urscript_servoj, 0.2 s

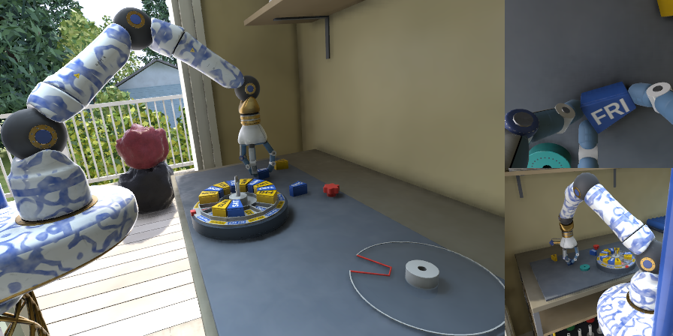R joints -11 45 -27 88 23 52 51, 579 -62 41, 0 0 -100, 27 -96 0, 33, tips 0 -13 147, 40 24 146, -12 6 147. Torso joints 489. Base. Camera 44 -768 318, 57 77 -29, 78 -62 -10
servoj([-0.1945, 0.7871, -0.4639, 1.5411, 0.4088, 0.9097, 0.8895])
rq_move(196)
set_thumb([0.000, -0.013, 0.147])
set_index([0.040, 0.024, 0.146])
set_middle([-0.012, 0.006, 0.147])
set_torso([0.489])
set_base([0.000, 0.000, 0.0000])

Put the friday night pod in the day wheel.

servoj([-0.1853, 0.7681, -0.4604, 1.5501, 0.3957, 0.9158, 0.8530])
rq_move(223)
set_thumb([0.000, -0.010, 0.145])
set_index([0.028, 0.016, 0.144])
set_middle([-0.008, 0.006, 0.145])
